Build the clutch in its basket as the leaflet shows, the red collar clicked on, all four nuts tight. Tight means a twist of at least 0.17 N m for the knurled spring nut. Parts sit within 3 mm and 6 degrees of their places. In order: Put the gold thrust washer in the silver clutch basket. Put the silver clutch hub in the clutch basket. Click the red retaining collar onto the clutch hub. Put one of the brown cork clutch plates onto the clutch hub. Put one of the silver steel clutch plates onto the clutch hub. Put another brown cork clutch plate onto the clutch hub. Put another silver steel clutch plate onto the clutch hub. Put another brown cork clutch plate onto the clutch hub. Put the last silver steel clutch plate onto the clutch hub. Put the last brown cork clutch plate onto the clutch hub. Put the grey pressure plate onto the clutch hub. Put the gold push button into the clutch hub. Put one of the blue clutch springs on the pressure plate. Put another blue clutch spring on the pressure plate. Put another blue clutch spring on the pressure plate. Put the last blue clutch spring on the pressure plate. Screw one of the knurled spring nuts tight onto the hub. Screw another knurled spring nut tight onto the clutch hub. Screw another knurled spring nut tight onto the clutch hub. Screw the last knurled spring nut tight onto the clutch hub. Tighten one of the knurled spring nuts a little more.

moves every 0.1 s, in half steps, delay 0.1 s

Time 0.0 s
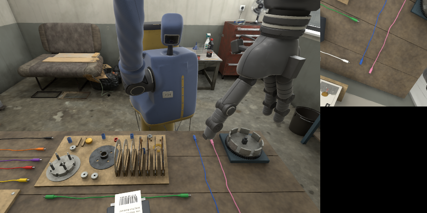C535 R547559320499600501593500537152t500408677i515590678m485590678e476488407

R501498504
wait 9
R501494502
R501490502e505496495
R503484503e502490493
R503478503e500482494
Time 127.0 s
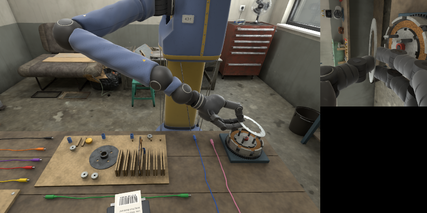C535 R580606379590543499457590501000t500492675i515510678m485509678e409537431

R501506502
hold
hold
R504510501498502499500
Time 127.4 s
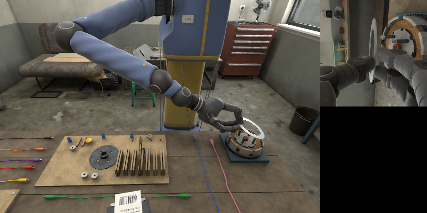C535 R580608379590543498457590501000t500492675i515510678m485509678e409539431

R507524502
R505532505498500499500
R503532503498500499500
R502528501e504512501
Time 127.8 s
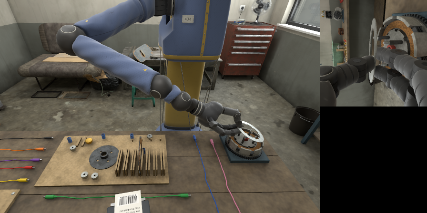C535 R581613379591542497458591499000t500492675i515510678m485509678e410542432

R503524503
R505518503
R502516501
R502512499
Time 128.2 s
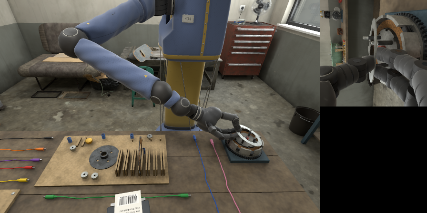C535 R582619379591542497458591499000t500492675i515510678m485509678e411545432

R501510502
R501506502
hold
hold
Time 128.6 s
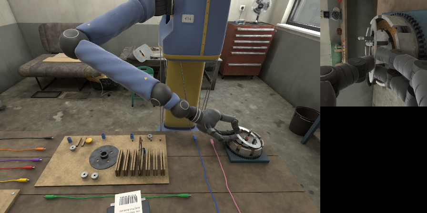C535 R581621379591542497458591499000t500492675i515510678m485509678e412546432

R505500503
Rt500517491i500484492m500482491
R505498503t500506498i500494498m500494498
R505494503t500499500i500501500m500501500
R499496502t500498500i500502500m500502500
R493500504t500497499i500503499m500503499
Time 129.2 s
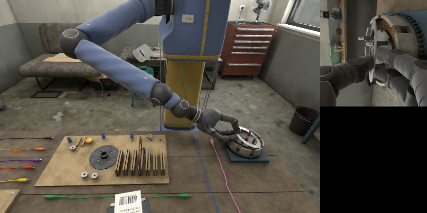C535 R581621379591542497458591499000t500491676i515511678m485510678e412546432

R488502503i500503499m500503499
R488502503t500498500
R488502501i500501500m500501500
R490500503
